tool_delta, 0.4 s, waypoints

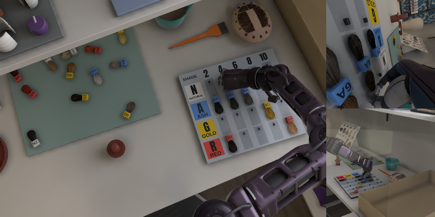R 197 1097 365, -22 81 55, -94 -2 -34, 8, tips 14 24 104, 13 52 105, 6 38 53, -9 36 47, -18 35 42. Base. Camera 1130, 0 97 23, 100 0 0

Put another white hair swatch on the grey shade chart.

R503500504500500500492t501509498i501491498r500499500l500500500
